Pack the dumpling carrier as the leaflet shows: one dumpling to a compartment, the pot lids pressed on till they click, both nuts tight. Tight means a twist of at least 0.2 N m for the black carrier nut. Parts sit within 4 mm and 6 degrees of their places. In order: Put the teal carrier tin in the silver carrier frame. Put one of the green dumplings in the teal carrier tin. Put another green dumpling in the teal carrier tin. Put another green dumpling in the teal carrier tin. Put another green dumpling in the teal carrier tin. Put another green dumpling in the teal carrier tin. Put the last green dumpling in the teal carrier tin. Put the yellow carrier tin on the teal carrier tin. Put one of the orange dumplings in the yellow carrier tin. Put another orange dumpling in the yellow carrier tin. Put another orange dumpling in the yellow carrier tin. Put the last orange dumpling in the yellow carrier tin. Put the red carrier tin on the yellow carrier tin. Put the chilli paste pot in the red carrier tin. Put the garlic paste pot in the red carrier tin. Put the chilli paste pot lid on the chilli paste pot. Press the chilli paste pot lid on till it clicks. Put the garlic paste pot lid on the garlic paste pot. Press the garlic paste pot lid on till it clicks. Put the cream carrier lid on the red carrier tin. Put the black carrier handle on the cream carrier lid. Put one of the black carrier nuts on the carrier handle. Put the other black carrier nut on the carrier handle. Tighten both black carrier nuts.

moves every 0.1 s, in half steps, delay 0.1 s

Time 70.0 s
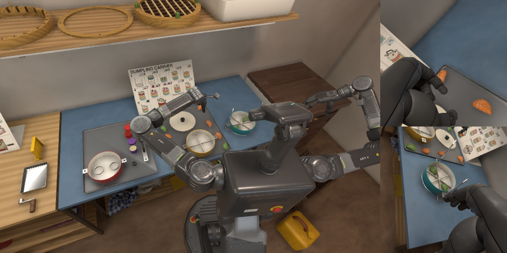C551 R677680424500600500403500525096t515488623i521606624m504606625r487607622l472604602e709662352 L528708449520598497484500401016t516475624i515431625m507457574r490459566l478461560e456669377

L361542478502540506500
L359542478502538506500
L363540478504538506500e467506431
L359542478504540506500
L361540478504540506500
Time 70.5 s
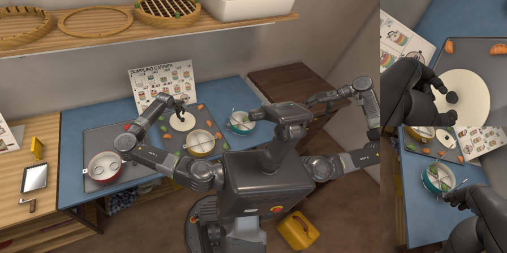C551 R677680424500600500403500525096t515488623i521606624m504606625r487607622l472604602e709662352 L494718443513599493454500411016t516475624i515431625m507457574r490459566l478461560e443674357

L369542478504538504500
L389534482504532504500
L415526486502524504500
L455512491502514502500
L484504497
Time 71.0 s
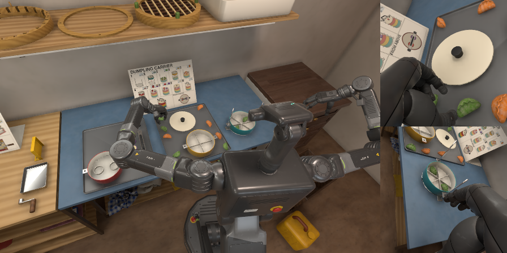C551 R676680424500600500403500525096t515488623i521606624m504606625r487607622l472604602e709662352 L467727439508599493433500426016t516475624i515431625m507457574r490459566l478461560e441676350

L498500498500502502500
hold
hold
L514518495t500506500i500494500
L527540492t500507500i500493500
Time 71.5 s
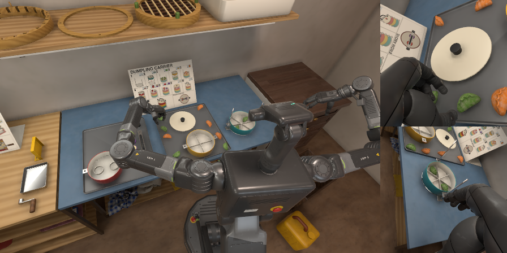C551 R676680424500600500403500525096t515488623i521606624m504606625r487607622l472604602e709662352 L466727439507599493432500427016t516475624i515431625m507457574r490459566l478461560e441677350

L529560490
L521562491e502514502
L512556495e502510502
L504540496
L500520500
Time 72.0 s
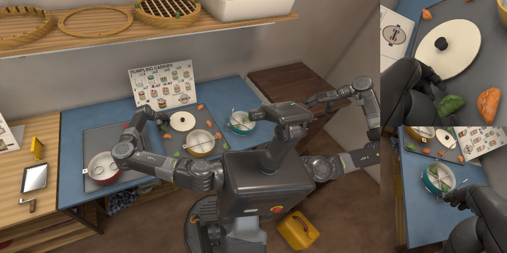C551 R676680424500600500403500525096t515488623i521606624m504606625r487607622l472604602e709662352 L472741437507599493431500427026t515482624i515424625m507457574r490459566l478461560e441680349

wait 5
L500500500
hold
hold
Lt500494500i500505500
hold
Li500505500
